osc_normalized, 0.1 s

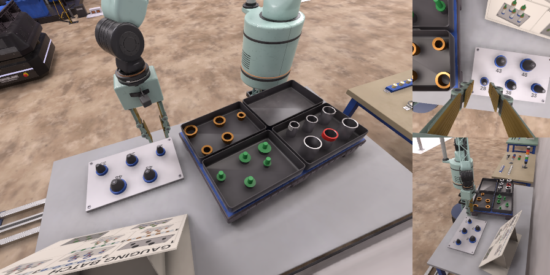R -703 -400 139, -1 -1 -100, -100 0 1, 49. Base. Camera -647 -920 666, 16 62 -77, 94 -32 -7

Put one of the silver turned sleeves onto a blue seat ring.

[0.125, -0.042, 0.057, 0.000, 0.000, 0.000, 0.45, 0.000, 0.000, 0.000]
